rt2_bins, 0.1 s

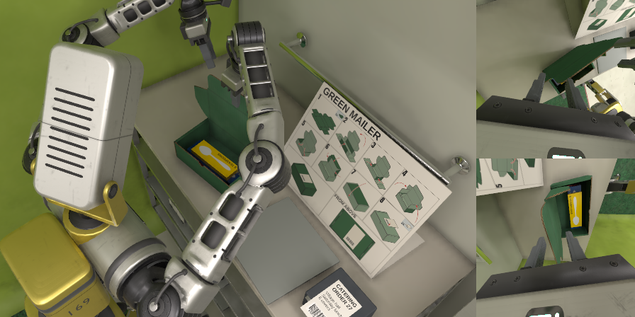R 499 83 286, 10 18 -98, -99 -8 -12, 40. L 529 242 290, 8 -33 -94, -66 -72 20, 40. Base. Camera -44 -507 1036, 42 47 -78, 74 -67 0

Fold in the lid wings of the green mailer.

0 132 131 122 128 128 128 162 130 135 128 125 139 154 162 128 128 128
